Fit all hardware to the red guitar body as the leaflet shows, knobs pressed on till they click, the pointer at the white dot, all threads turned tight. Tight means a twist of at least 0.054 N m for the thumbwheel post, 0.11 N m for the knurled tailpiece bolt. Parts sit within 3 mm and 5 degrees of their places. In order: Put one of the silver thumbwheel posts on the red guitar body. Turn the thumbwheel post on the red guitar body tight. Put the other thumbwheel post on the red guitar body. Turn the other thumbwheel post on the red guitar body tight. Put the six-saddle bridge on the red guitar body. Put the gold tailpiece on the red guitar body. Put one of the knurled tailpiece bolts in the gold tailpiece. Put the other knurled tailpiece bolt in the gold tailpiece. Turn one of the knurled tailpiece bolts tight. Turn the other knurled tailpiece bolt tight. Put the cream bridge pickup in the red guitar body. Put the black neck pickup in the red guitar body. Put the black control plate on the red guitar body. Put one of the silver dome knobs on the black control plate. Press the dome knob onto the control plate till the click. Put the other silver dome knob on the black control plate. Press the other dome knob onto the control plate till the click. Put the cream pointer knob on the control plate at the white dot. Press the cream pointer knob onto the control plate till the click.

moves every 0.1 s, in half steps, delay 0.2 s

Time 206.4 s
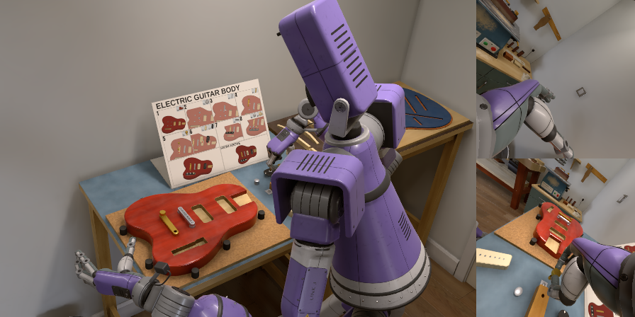C535 R546767609501600500419501441005t518532606i518560608m507544563r490543556e628746600 L443718465468500595594488532096t515512623i521394624m504394625r487393622e547752434

R419494428500466502500e409510520
R417494428498466500500e401510512
R419494428498464500500e396508502
R419496428500464502500
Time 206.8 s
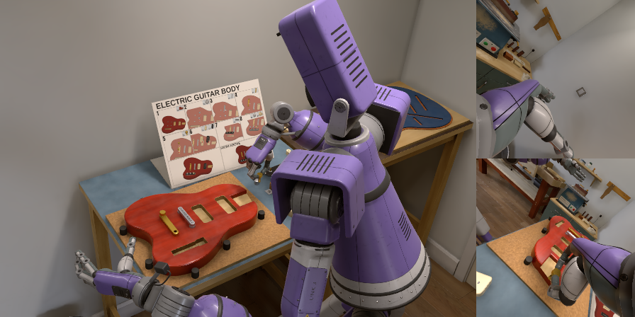C535 R528766593501600500437501422005t518532606i518560608m507544563r490543556e609748605 L443718465468500595594488532096t515512623i521394624m504394625r487393622e547752434

R421498431500466502500
R419496428500466502500e398488492
R417498428498466502500i501493496m500501500e400478492
R419498428498466502500
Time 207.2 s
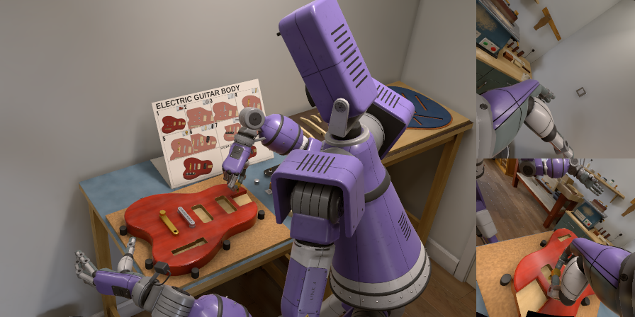C535 R513765580501600501457501410005t518532606i518560608m507544563r490543556e586747604 L443718465468500595594488532096t515512623i521394624m504394625r487393622e547752434

R419500428500466500500
R421502429500466500500
R421502429500466502500e405456470
R421504429500468502500e407438478
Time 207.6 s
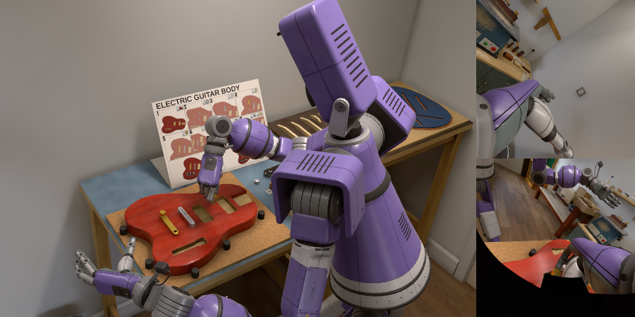C535 R495766565502600501482501402006t518532606i518560608m507545563r490543556e563741597 L443718465468500595594488532096t515512623i521394624m504394625r487393622e548752434

R423506433498472502500e409430470
R427508439498480502500e422440451
R438514447500488502500e438458441
R460524462e462476452
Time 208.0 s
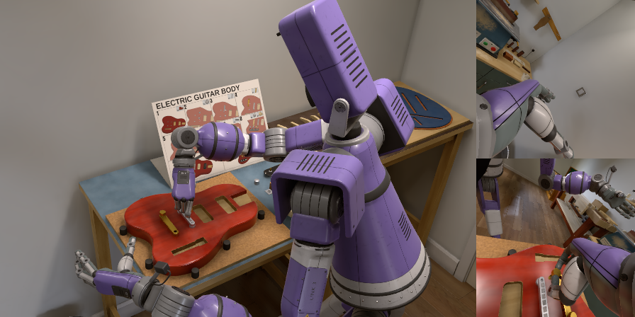C535 R476768549501600501505501400006t518532606i518560608m507545563r490543556e543727589 L443718465468500595594488532096t515512623i521394624m504394625r487393622e547752434

R481530483e485492477
R492520496e496498494
hold
hold
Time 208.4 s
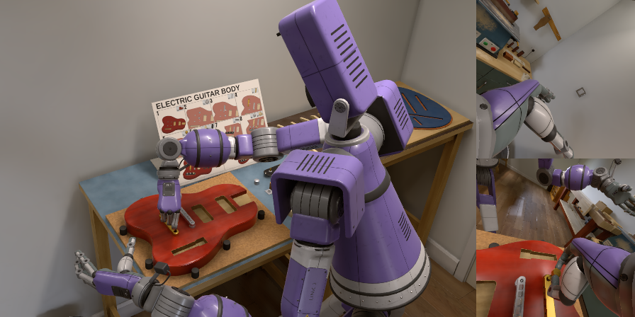C535 R472772545501600501506501400006t518532606i518560608m507545563r490543556e537723582 L443718465468500595594488531096t515512623i521394624m504394625r487393622e547752434

hold
hold
R500500500
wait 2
R500502500498500500500
R500504500494500498500
R500504500e496494502
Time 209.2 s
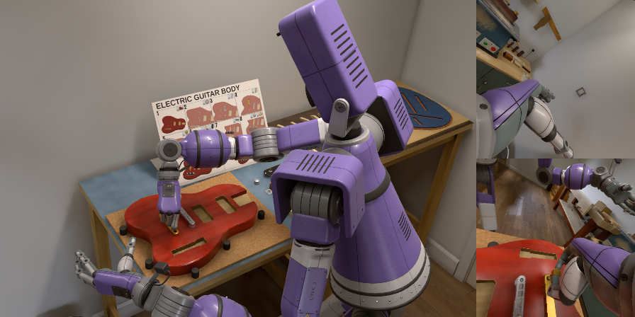C535 R472772545500600501506501400006t518532606i518560608m507545563r490543556e538724583 L443718465468500595594488531096t515512623i521394624m504394625r487393622e547752434

R500504500e498492506
R500504500e498494504
R500506500
R500506500
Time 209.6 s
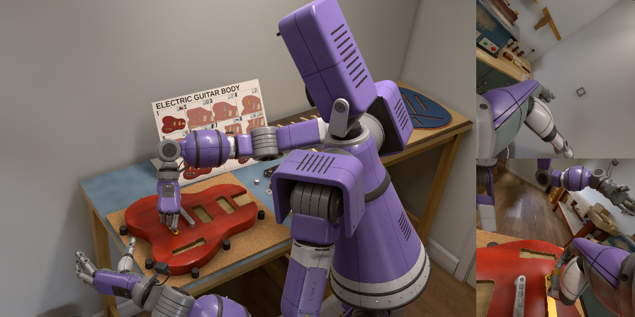C535 R472773545501600498506498400006t518532606i518560608m507545563r490543556e537722583 L443718465468500595594488531096t515512623i521394624m504394625r487393622e547752434

R500506500
R500508500
R500510500
R500510500
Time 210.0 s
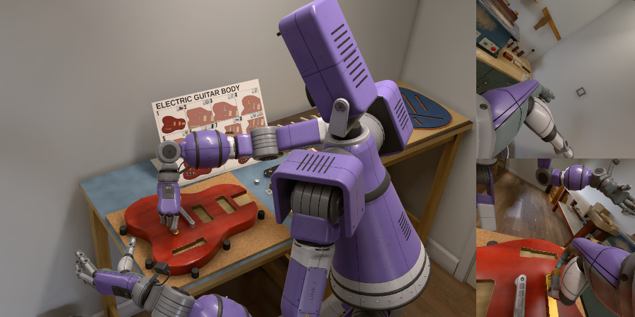C535 R472774545501600498506498400006t518532606i518560608m507545563r490543556e537723583 L443718465468500595594488531096t515512623i521394624m504394625r487393622e547752434

R500510500
R500510498
R500510498
R500508500e500496506
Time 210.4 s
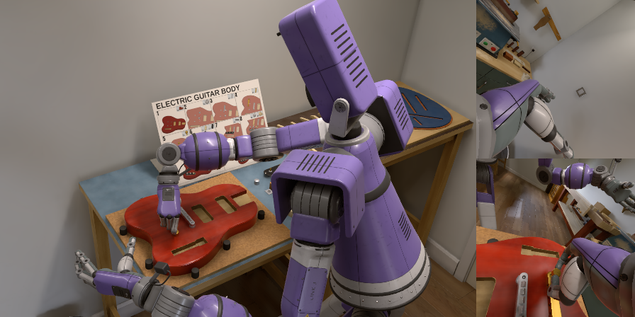C535 R472777545501600498506498400006t518532606i518560608m507545563r490543556e537723582 L443718465468500595594488531096t515512623i521394624m504394625r487393622e547752434

R500506502e498494508
R500504500e500496504
R500502500
hold
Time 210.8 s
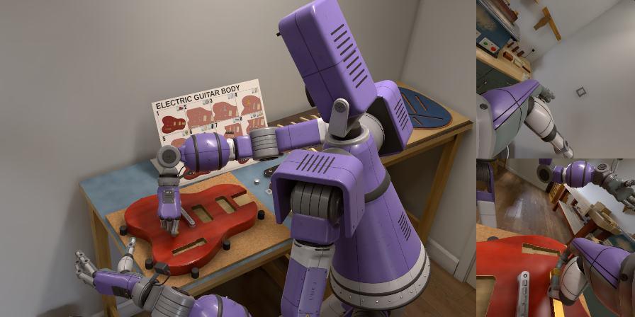C535 R472778545501600498506498400006t518532606i518560608m507545563r490543556e537722583 L443718465468500595594488531096t515512623i521394624m504394625r487393622e547752434

hold
R500502500500520500500
R500502502500544500500
R500504502500568498500
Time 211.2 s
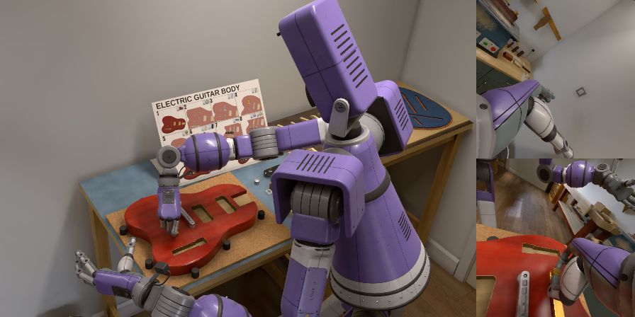C535 R472778545501600498500498400006t518532606i518560607m507545563r490543556e538724584 L443718465468500595594488531096t515512623i521394624m504394625r487393622e547752434

R500504502500586498500
R500504502500596498500
R502504502500598498500
R502502502502596498500
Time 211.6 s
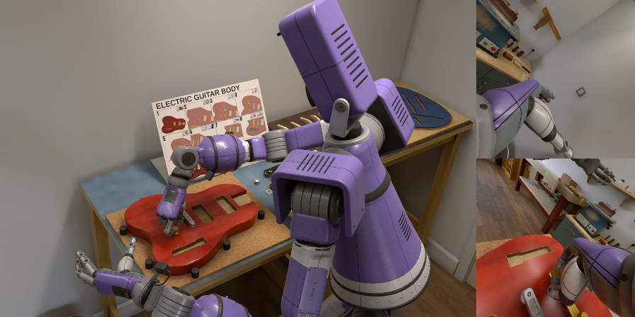C535 R472779545502600498436500423006t518532606i518560607m507545563r490543556e551733594 L443718465468500595594488531096t515512623i521394624m504394625r487393622e547752434

R502502502502598498500
R502502500500600498500
R500502500500596498500
R500502500502598498500
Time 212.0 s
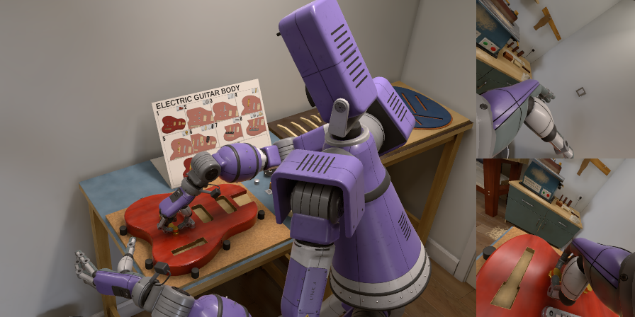C535 R472779546502600498403501475006t518532606i518560607m507545563r490543556e558741592 L443718465468500595594488531096t515512623i521394624m504394625r487393622e547752434

R500502500502598498500
R500502500502598498500e477510419
R502502498502598498500e457484440
R500502498504600496500e436458457
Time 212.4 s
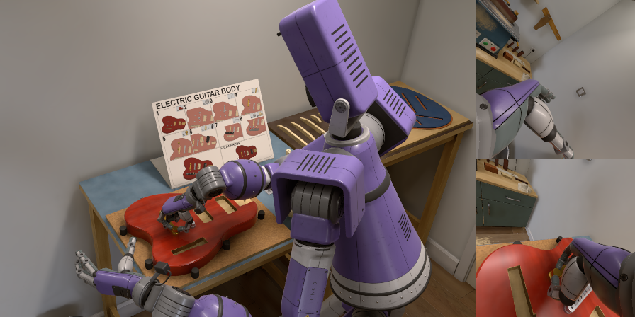C535 R473779546501600497416503554006t517532606i518560607m507545563r490543556e556746576 L443718465468499595594488531096t515512623i521394624m504394625r487393622e547752434

R500502498504594496500e432446461
R500502498502576498500e445450466
R500500500502554498500e461460472
R500500500502530498500
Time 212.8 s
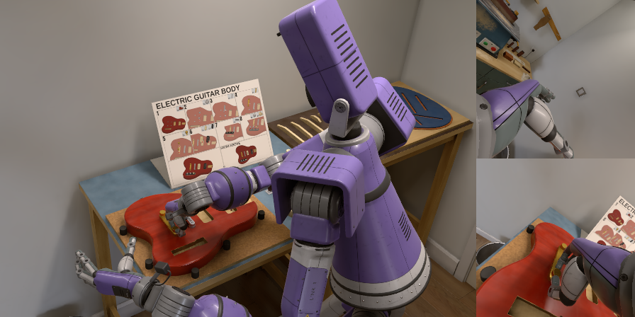C535 R473779545501600497460503591006t517532606i518560607m507545563r490543556e543737569 L443718465468499595594488532096t515512623i521394624m504394625r487393622e547752434

hold
hold
Rt501503498i501495498e496494506
R498502500498496500500t500501499i500498499
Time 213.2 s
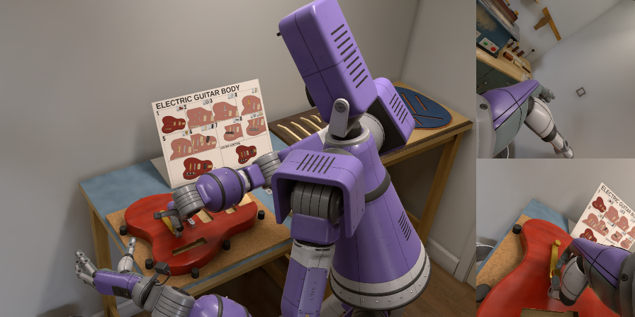C535 R473779545501600498472502596006t517532606i518560607m507545563r490543556e541734566 L443718465468500595594488531096t515512623i521394624m504394625r487393622e547752434

R498500502498478500500t500499500i500501500e497490534
R496500502500456500500t500498500i500501500e495478564
R496502504500430502500t500497500i500502500e500470590
R498502504498408500500i500502500
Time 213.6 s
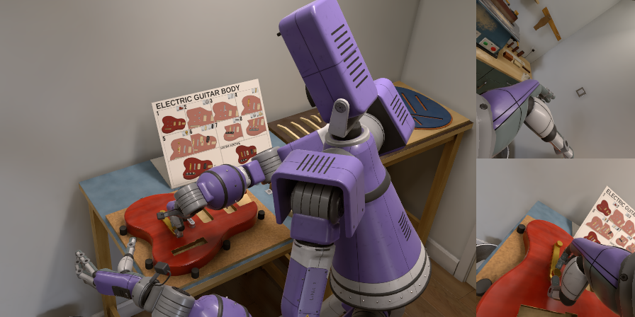C535 R473779545501600498456502590008t517531607i518562607m507545563r490543556e540731573 L443718465468499595594488531096t515512623i521394624m504394625r487393622e547752434

R500500504498400500500t500498500e526476599
R500500502498398500500
R500500500496398500500
R498500500496398502500i500501500m500500501
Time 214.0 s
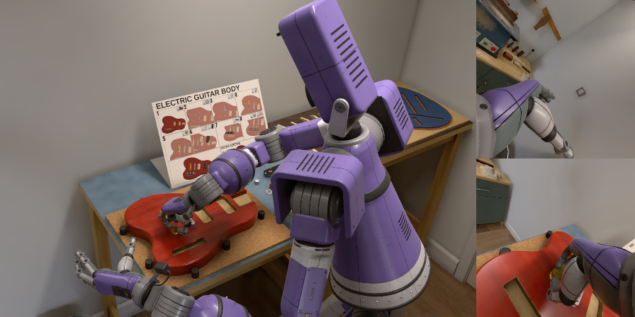C535 R472779546502600499408502539011t517528606i518563607m507545563r490543556e545726594 L443718465468499595594488531096t515512623i521394624m504394625r487393622e547752434

R498500500496398504500t500501500m500499505r500498505
R498500500496400502500m500500506r500499505
R498498500498410502500m500500506r500500506
R496498500498420502500m499500505r500499506
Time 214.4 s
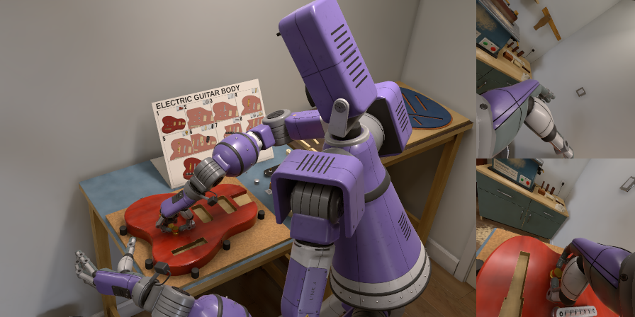C535 R472779545502600499407502465011t517529606i518564607m507545567r490541559e548719605 L443718465468500595594488531096t515512623i521394624m504394625r487393622e547752434

R498498500496424502500m499499505
R496498500496424502500
R496498500498426502500i499501500r500500501
R498500496498418502500m500500501r500500501
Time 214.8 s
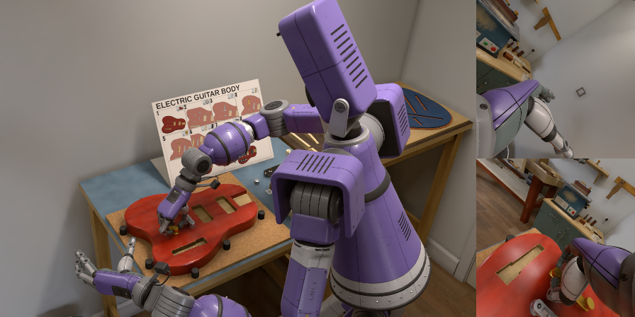C535 R472779546502600499442500419010t517529606i518565607m506544573r490540565e545715604 L443718465468500595594488532096t515512623i521394624m504394625r487393622e547752434

R500500496498408502500
R502500496500420502500
R502500498504444502500
R500502500506472502500
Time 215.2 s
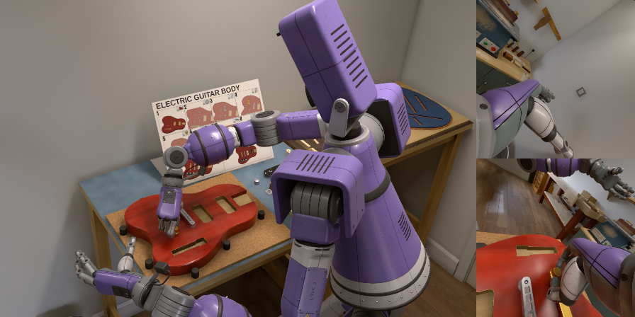C535 R472779545501600498500498400011t517529606i517566608m506544574r490540566e536715589 L443718465468500595594488532096t515512623i521394624m504394625r487393622e547752434

R500502500504490502500
hold
hold
Rt500503500i500497500
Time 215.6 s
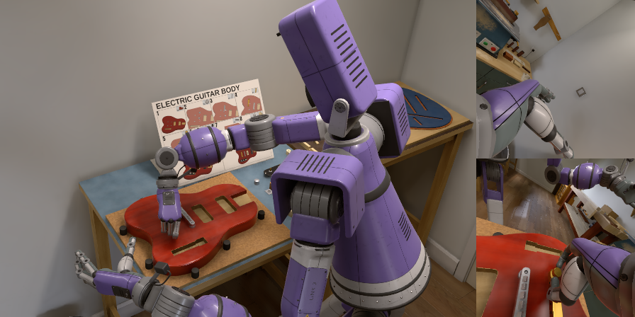C535 R472779545500600500513500401011t517529606i517566608m506544574r490540566e534714585 L443718465468500595594488531096t515512623i521394624m504394625r487393622e547752434

Rt500505500i500495500
R500500500500502500500
R500500500500506500500t501501500i501495500
R500502500500522500500t500498499i500499499
R500502502500544500500t501501498i501497498m500500499r500500499e526504553
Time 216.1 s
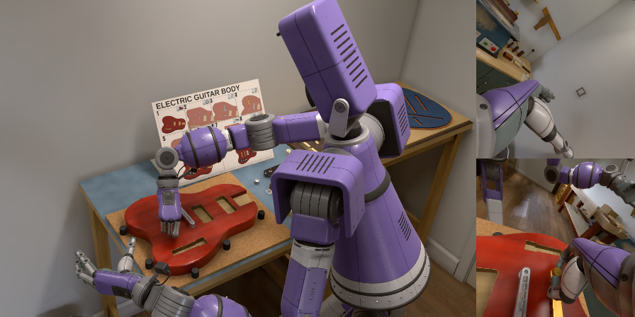C535 R472779545500600500511500401006t517532607i518562608m506544574r490540566e534714586 L443718465468500595594488531096t515512623i521394624m504394625r487393622e547752434

R500502504500568500500t501505497i501496497m500500497r500500497
R500500504500584500500t501506498i501495498
R500500504500584502500t501505498i501494498m500500497r500500497
R502500502500578502500m500500497r500500497
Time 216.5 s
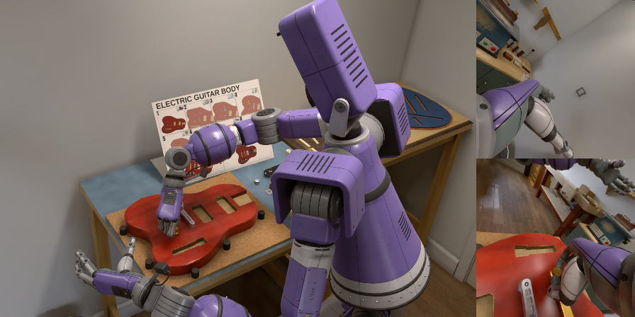C535 R471780545501600501465501406005t518532605i519561607m506544571r490540564e541715599 L443718465468500595594488531096t515512623i521394624m504394625r487393622e547752434

R502500502498576502500t500505498m500500497
R502500502498574500500m500500497r500500497e519510519
R502500500498574500500m500500497r500500497
R502500500500580502500
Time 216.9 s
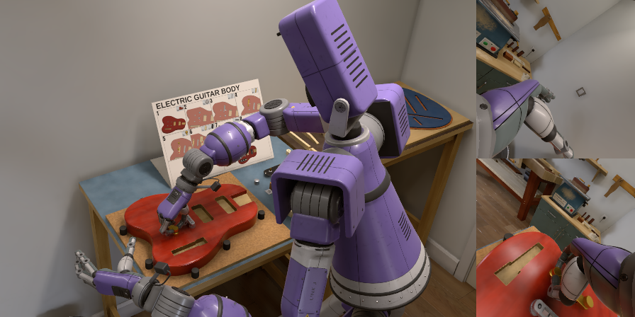C535 R472779546501600501420501440004t517533606i519561607m506544568r490540561e547714606 L443718465468500595594488531096t515512623i521394624m504394625r487393622e547752434

R500500500500592502500t501505498m500500497r500501497
R500500500500600502500
R500500500502602500500e483540437
R500500500502604500500m500501498r500501499
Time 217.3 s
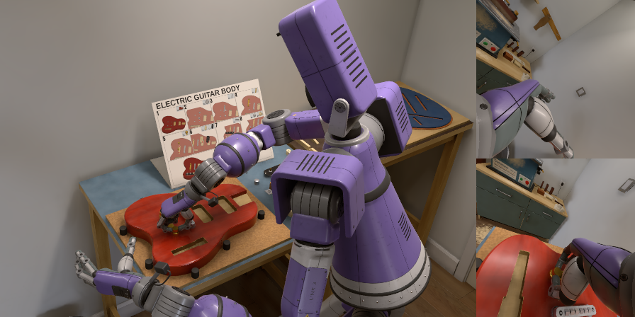C535 R472779546500600500400500502004t517533606i519560607m506544564r490541557e548724601 L443718465468500595594488531096t515512623i521394624m504394625r487393622e547752434

R500500500502602500500
R500500500502604500500e466518402
R500500498502602498500e456490408
R500500498502594498500e451466420
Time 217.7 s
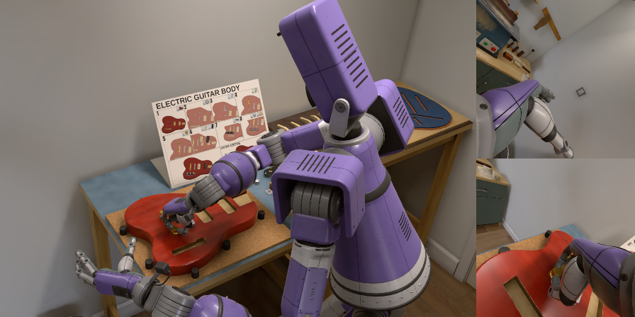C535 R473779546499600499437500577005t516532606i519560607m506545563r490542556e543730584 L443718465468500595594488532096t515512623i521394624m504394625r487393622e547752434

R500500500502576498500e459460438
R498500500502552498500e472468455
R498500502502526498500
Rt503505497i500495498r499501500
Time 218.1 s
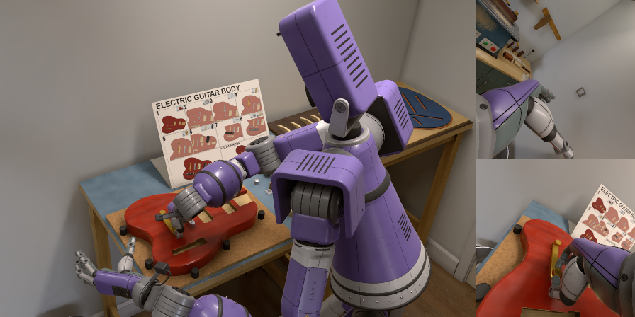C535 R473779545499600500478500598005t516533606i519560607m506545563r490542556e534724571 L443718465468500595594488532096t515512623i521394624m504394625r487393622e547752434

hold
hold
R500500500500500500500
hold
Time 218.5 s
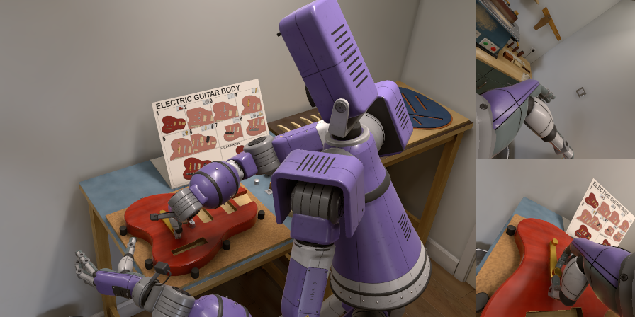C535 R473779545499600501482499598005t517532606i518560608m506545563r489543556e534724570 L443718465468499595594488531096t515512623i521394624m504394625r487393622e547752434

hold
hold
R498500502t502504498i501496498
R496500502498496496500t500501500i500499500e494488506
R496500504500478496500t500499500i500501500e495482526
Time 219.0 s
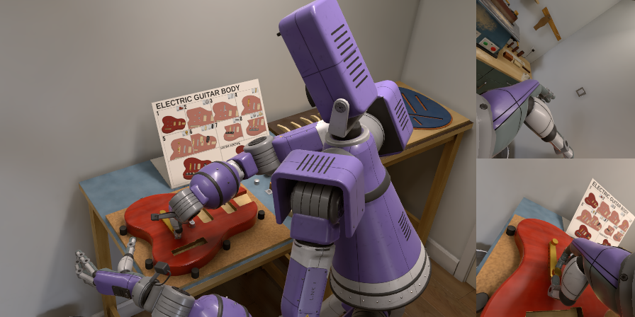C535 R473779545499600501481499598005t517533606i518560608m506545563r489543556e534724570 L443718465468500595594488531096t515512623i521394624m504394625r487393622e547752434

R498500504500454498500t500498500i500501500
R498500504500428498500t501498500i500502500
R498502504500404496500t501497500i500503500
R498502504500396496500t500498500
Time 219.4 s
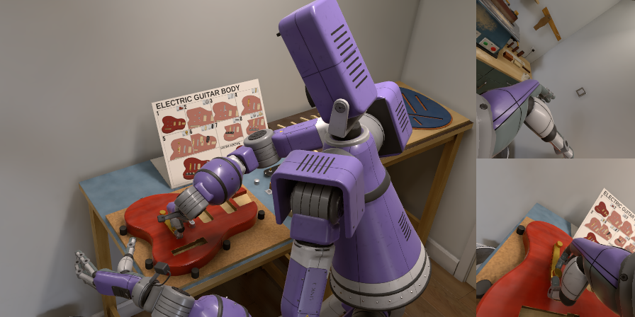C535 R472779545499600501451499587008t517530607i518562608m506545563r489543556e535721580 L443718465468499595594488531096t515512623i521394624m504394625r487393622e547752434

R500502504500394496500t499498499e530470591
R500502502500396498500
R500502500498396498500e527460571
R500502500498392496500t500501500
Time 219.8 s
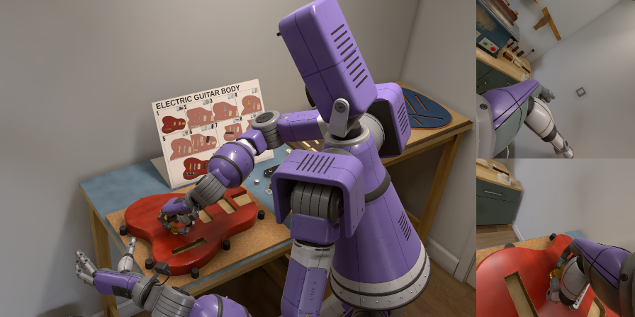C535 R472779546500600501404499528012t517528606i518564608m506545563r489543556e541716598 L443718465468499595594488531096t515512623i521394624m504394625r487393622e547752434

R500500500498394498500
R498500500498416500500i499501500m500500501e495450520
R496498502498436500500m500499505r500498504
R498498502498442498500m500498507r501497506
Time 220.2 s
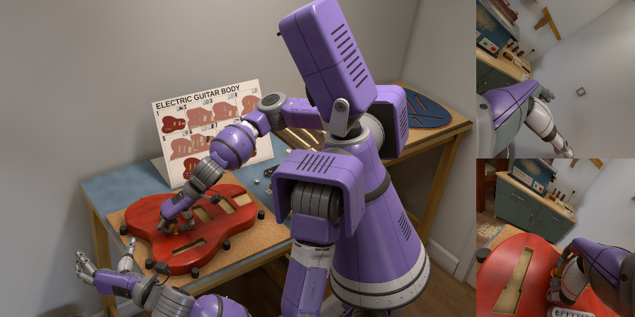C535 R472780545500600501413501451011t517529606i517565608m506545563r489543556e543706607 L443718465468500595594488531096t515512623i521394624m504394625r487393622e547752434

R496496500500442500500m500498508r501497507
R494496500500444500500m500500506r501499506
R498500498498442500500m500501504r500500504e503550484
R500500498498440500500m500500502e503564474
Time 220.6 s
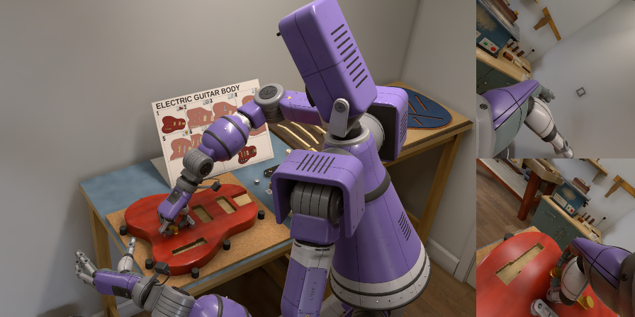C535 R472779546500600501437501422010t517529606i517565608m506543571r490540563e541703605 L443718465468500595594488532096t515512623i521394624m504394625r487393622e547752434

R500502500500428500500m500500502e488554449
R498500498502410500500
R500500496500420500500
R500498496500446500500
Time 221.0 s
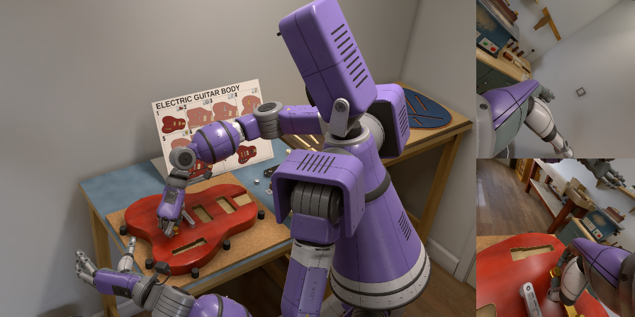C535 R471779545500600500495500400011t517529606i517566608m506543574r490540565e538713594 L443718465468500595594488532096t515512623i521394624m504394625r487393622e547752434

R500498500502472500500
hold
hold
R500500500
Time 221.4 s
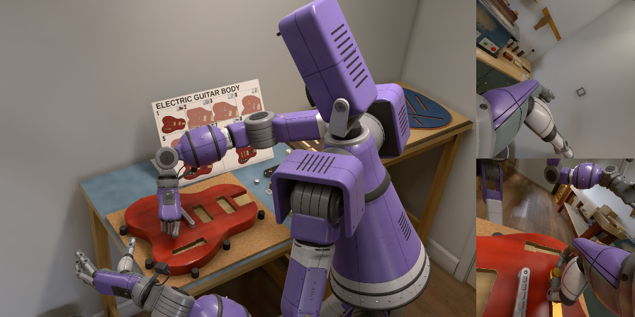C535 R472779545500600500513500401011t517529606i517566608m506543574r490540566e533713585 L443718465468500595594488531096t515512623i521394624m504394625r487393622e547752434

R500500500500500500500
hold
Rt500501500i500499500
Rt501505500i501495500
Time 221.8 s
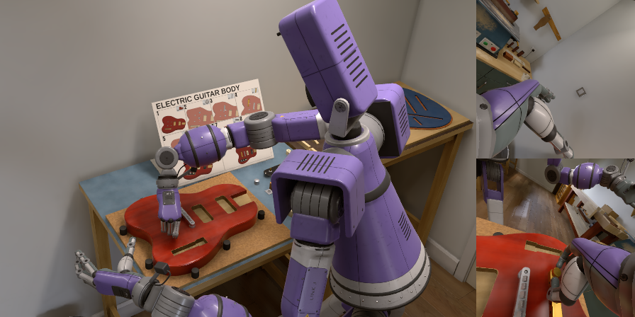C535 R472779545500600500513500401011t517529606i517566608m506543574r490540566e533712585 L443718465468500595594488531096t515512623i521394624m504394625r487393622e547752434

hold
R500500500500502500500i501495500
R500500500500504500500t500498500i500499499
R500500500500518500500t500500499i500497498m500500499
R500500500500536500500t500503498i500495497m500500497r500500497
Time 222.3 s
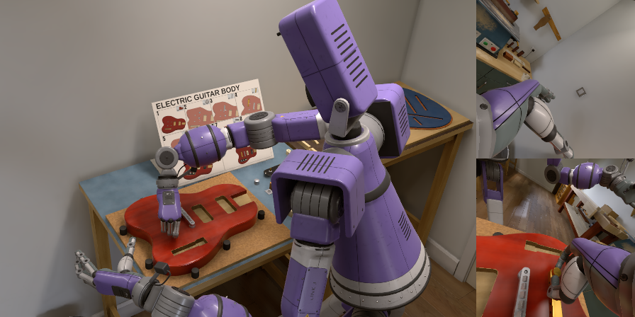C535 R472779545500600500512500401006t518532606i518562608m506543574r490540566e533713586 L443718465468500595594488531096t515512623i521394624m504394625r487393622e547752434

R500500504500558500500t501505498i501495498
R500500504500580500500t501504498m500500497r500500497e541492578
R500500504500586500500t501504498m500500497r500500497
R502500504500576502500m500500497
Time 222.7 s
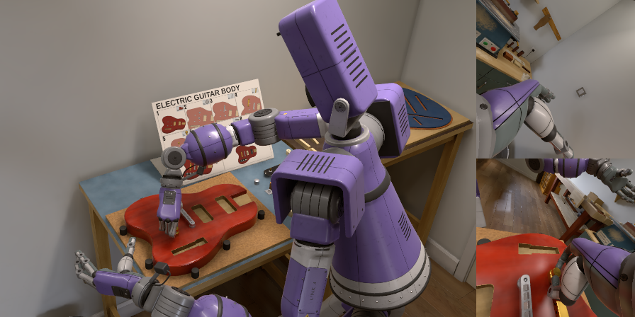C535 R471779545500600501469501405005t517532606i518560607m506543571r490540563e540713599 L443718465468500595594488531096t515512623i521394624m504394625r487393622e547752434

R502500502500570502500t501505498i501494498m500500497r500500497
R502500500498570500500m500500497r500501497e515496523
R502500500498568500500
R502500500500570502500m500500497r500501498
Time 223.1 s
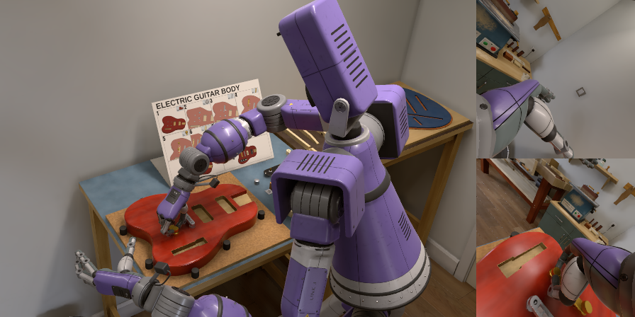C535 R472779546501600501424501435004t518533606i519560607m506543567r490540559e544709607 L443718465468499595594488531096t515512623i521394624m504394625r487393622e547752434

R502500500500580502500
R500500500500592500500t501505498m500501498r500501498
R500500498500602500500
R500500498502604502500e479540435
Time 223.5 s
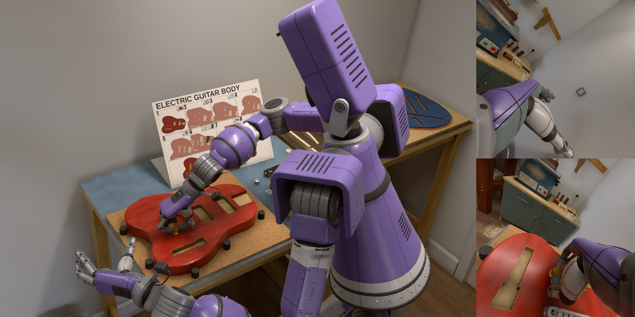C535 R472779546500600500402500479004t518533606i519560608m506543565r490541557e546717604 L443718465468500595594488531096t515512623i521394624m504394625r487393622e547752434

R500500498502602502500m500501499r500501499
R500500498502604500500
R500500498502606498500e464518402
R500500498502602498500e454484408
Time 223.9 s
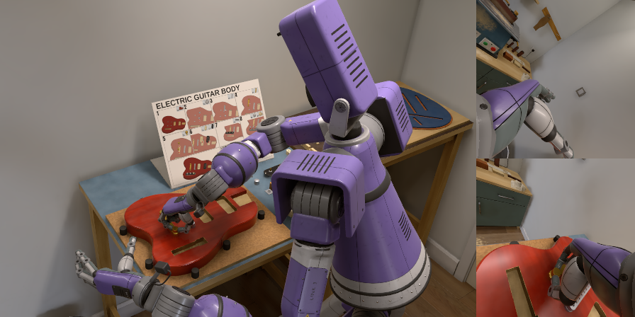C535 R473779546499600499415500553005t517532606i519560608m506545563r490543556e542726589 L443718465468500595594488531096t515512623i521394624m504394625r487393622e547752434

R498500498502590498500e455466420
R498500500502570498500e469470435
R500498500502542498500
R498498502502518498500
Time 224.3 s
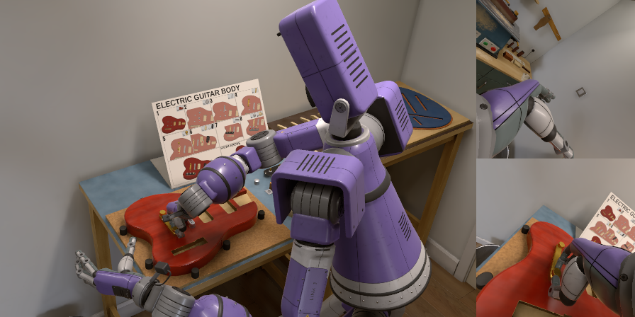C535 R473779545499600500469500595005t516532606i519560608m506545563r490543555e534722573 L443718465468500595594488532096t515512623i521394624m504394625r487393622e547752434

hold
R498500502500502498500
hold
R500500500500500500500
